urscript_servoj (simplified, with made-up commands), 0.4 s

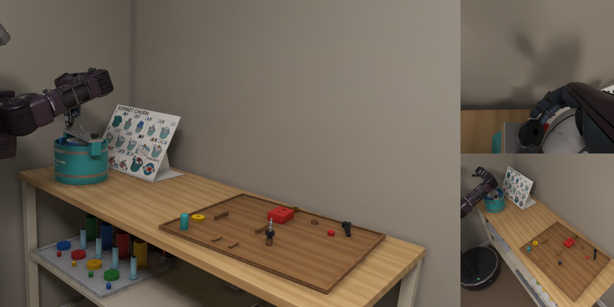R joints 109 7 -99 92 79 -58 54, 493 153 210, 1 0 -100, 78 63 0, 38, tips 13 14 104, 20 65 105, 5 65 105, -8 34 55, -18 33 50. Torso joints 625. Base. Camera -712 -1385 547, 83 51 -22, 53 -84 7
servoj([1.8993, 0.1209, -1.7307, 1.6130, 1.3752, -1.0114, 0.9424])
rq_move(134)
set_thumb([0.013, 0.014, 0.104])
set_index([0.020, 0.065, 0.105])
set_middle([0.005, 0.065, 0.105])
set_ring([-0.008, 0.034, 0.055])
set_little([-0.018, 0.033, 0.050])
set_torso([0.625])
set_base([0.000, 0.000, 0.0000])

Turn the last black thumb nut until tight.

servoj([1.7079, 0.1447, -1.5213, 1.3651, 1.8156, -1.0337, -0.2097])
rq_move(135)
set_base([0.000, 0.000, 0.0002])
